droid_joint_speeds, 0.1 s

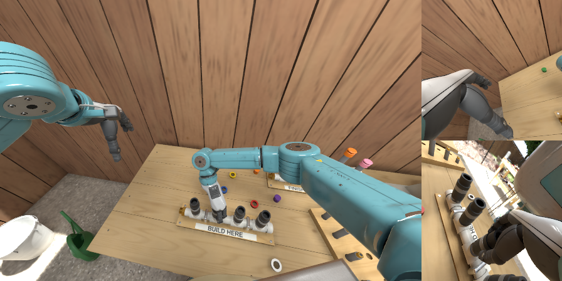R joints 68 13 -95 77 98 -96 -125, 337 -79 128, 0 0 -100, -98 -17 0, 44, tips 15 17 124, 21 76 125, 4 77 126. L joints 79 41 -52 127 59 -109 67, 441 172 439, 0 0 -100, -100 0 0, 96, tips 15 12 123, 21 -106 124, 4 -106 125. Torso joints 399. Base. Camera 122 -15 702, 72 -13 -68, -17 -98 0

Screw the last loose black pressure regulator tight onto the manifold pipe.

[-0.02, 0.05, 0.04, 0.02, 0.03, 0.03, 0.07, 0.59, 0.001, 0.047, 0.000, 0.000, -0.032, 0.000, 0.010, -0.041, 0.000, 0.01, -0.01, -0.01, 0.00, 0.00, -0.01, 0.00, 0.00, 0.000, 0.000, 0.000, 0.000, 0.000, 0.000, 0.000, 0.000, 0.000, 0.000, 0.000, 0.000, 0.00]
